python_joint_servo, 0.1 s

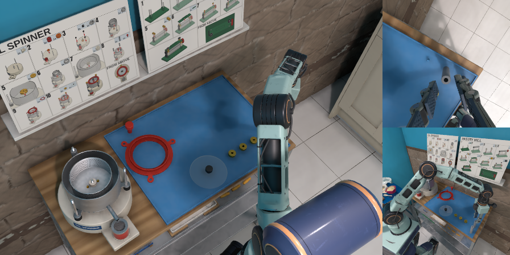R joints 40 43 -33 79 25 65 -16, 309 -504 138, 0 1 -100, -87 -49 0, 37. Torso joints 302. Base. Camera -3 525 1445, 32 -48 -82, -78 -62 6
arm.servo_j([0.704, 0.755, -0.584, 1.387, 0.433, 1.134, -0.288])
arm.gripper.move(0.037)
torso.move(0.302)
base.move(0.000, 0.000, 0.000)

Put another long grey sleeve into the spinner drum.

arm.servo_j([0.711, 0.785, -0.568, 1.409, 0.448, 1.081, -0.298])
